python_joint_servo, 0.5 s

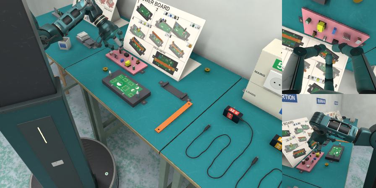R joints 63 7 100 -47 -93 -74, 180 -414 108, 6 -43 -90, 98 21 -3, 18, tips 0 -17 151, 15 8 151, -15 8 151. Torso joints 822. Base. Camera -782 -189 754, 67 -23 -71, -34 -94 -2
arm.servo_j([1.092, 0.120, 1.739, -0.821, -1.620, -1.289])
arm.gripper.move(0.018)
arm.move_thumb(0.000, -0.017, 0.151)
arm.move_index(0.015, 0.008, 0.151)
arm.move_middle(-0.015, 0.008, 0.151)
torso.move(0.822)
base.move(0.000, 0.000, 0.000)

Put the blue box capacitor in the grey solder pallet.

arm.servo_j([1.187, 0.213, 1.486, -0.639, -1.286, -2.000])
arm.gripper.move(0.003)
arm.move_thumb(0.000, -0.012, 0.150)
arm.move_index(0.010, 0.006, 0.149)
arm.move_middle(-0.010, 0.006, 0.149)
